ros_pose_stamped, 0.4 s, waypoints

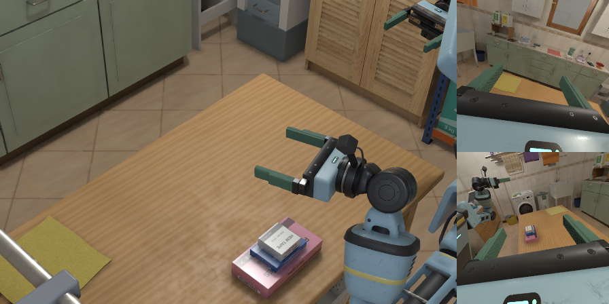R 481 -118 395, 12 99 -7, 99 -12 2, 110. L 384 495 472, 97 22 -8, 22 -97 0, 110. Camera -146 1222 1270, 49 -56 -67, -73 -68 3
right_pose: {position: {x: 0.4812, y: -0.1176, z: 0.3950}, orientation: {x: -0.542, y: -0.491, z: -0.516, w: 0.446}}
right_gripper: {position: 0.1100}
left_pose: {position: {x: 0.3839, y: 0.4948, z: 0.4715}, orientation: {x: -0.729, y: -0.084, z: -0.675, w: 0.075}}
left_gripper: {position: 0.1100}

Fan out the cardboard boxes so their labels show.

right_pose: {position: {x: 0.4804, y: -0.1178, z: 0.4364}, orientation: {x: -0.540, y: -0.494, z: -0.517, w: 0.444}}
left_pose: {position: {x: 0.3825, y: 0.4943, z: 0.5135}, orientation: {x: -0.726, y: -0.085, z: -0.678, w: 0.074}}
